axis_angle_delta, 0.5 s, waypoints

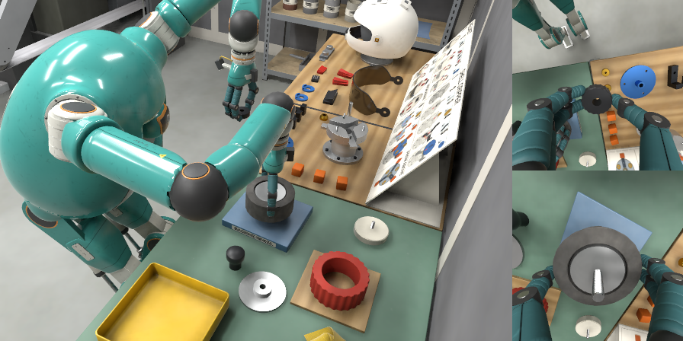R 464 -98 92, 0 1 -100, -17 99 1, 115, tips 0 -67 146, 12 64 146, -12 65 146. L 352 117 177, 0 1 -100, 45 89 1, 34, tips 0 26 145, 12 -25 146, -12 -25 146. Base. Camera 529 -891 800, -10 77 -63, 99 16 4

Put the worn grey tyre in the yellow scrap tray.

right position: 0.0 0.0 1.4; gripper: 9.6; thumb: 0.0 2.9 0.3; index: 0.0 -2.3 0.3; middle: 0.0 -2.3 0.3
left position: 0.0 0.0 0.0; gripper: 2.0; thumb: 0.0 -2.3 -0.9; index: 0.0 1.8 -0.6; middle: 0.0 1.8 -0.6
base: 0.0 0.0 0.0
